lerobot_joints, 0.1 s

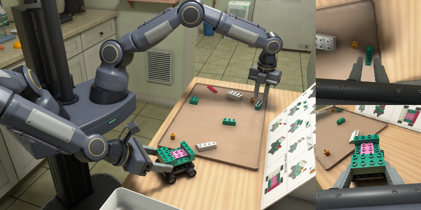R joints 27 51 33 109 64 15 -140, 513 -11 57, 34 80 -49, 92 -39 0, 63. L joints 22 50 -23 50 1 71 62, 541 535 55, -1 0 -100, 99 13 -1, 23. Torso joints 522. Base. Camera 936 -464 609, -60 62 -51, 72 69 -1
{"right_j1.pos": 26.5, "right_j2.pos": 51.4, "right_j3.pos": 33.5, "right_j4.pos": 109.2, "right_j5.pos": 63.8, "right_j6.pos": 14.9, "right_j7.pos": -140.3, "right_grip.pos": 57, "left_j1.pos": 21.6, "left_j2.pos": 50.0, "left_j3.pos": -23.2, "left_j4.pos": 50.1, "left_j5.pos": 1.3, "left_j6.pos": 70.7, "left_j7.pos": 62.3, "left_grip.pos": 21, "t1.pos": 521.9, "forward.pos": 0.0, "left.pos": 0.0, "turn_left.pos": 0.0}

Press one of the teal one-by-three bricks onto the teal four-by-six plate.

{"right_j1.pos": 26.3, "right_j2.pos": 51.6, "right_j3.pos": 33.2, "right_j4.pos": 109.1, "right_j5.pos": 63.7, "right_j6.pos": 14.6, "right_j7.pos": -140.2, "right_grip.pos": 48, "left_j1.pos": 21.6, "left_j2.pos": 50.2, "left_j3.pos": -23.3, "left_j4.pos": 50.6, "left_j5.pos": 1.3, "left_j6.pos": 69.8, "left_j7.pos": 62.6, "left_grip.pos": 21, "t1.pos": 521.7, "forward.pos": 0.0, "left.pos": 0.0, "turn_left.pos": 0.0}
